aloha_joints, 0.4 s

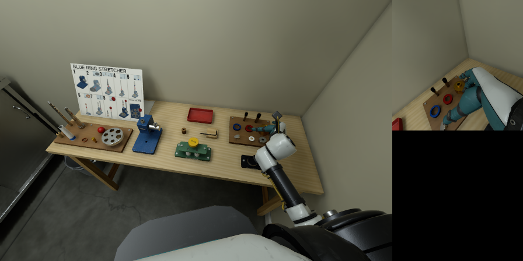R joints -11 28 107 -16 -52 119, 466 -423 963, 75 18 -64, 20 -98 -4, 72, tips 15 -12 123, 15 105 124, 6 44 75, -10 40 66, -21 39 60. Torso joints 448. Base. Camera 63 -20 1543, 60 -12 -79, -20 -98 0
[-0.193, 0.486, 1.859, -0.280, -0.906, 2.085, 0.75, 0.015, -0.012, 0.123, 0.015, 0.105, 0.124, 0.006, 0.044, 0.075, -0.010, 0.040, 0.066, -0.021, 0.039, 0.060, 0.448, 0.000, 0.000, 0.000]

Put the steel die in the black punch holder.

[-0.212, 0.502, 1.873, -0.349, -1.012, 2.165, 0.74, 0.015, -0.012, 0.123, 0.016, 0.106, 0.124, 0.006, 0.044, 0.075, -0.010, 0.040, 0.066, -0.021, 0.038, 0.060, 0.448, 0.000, 0.000, 0.000]
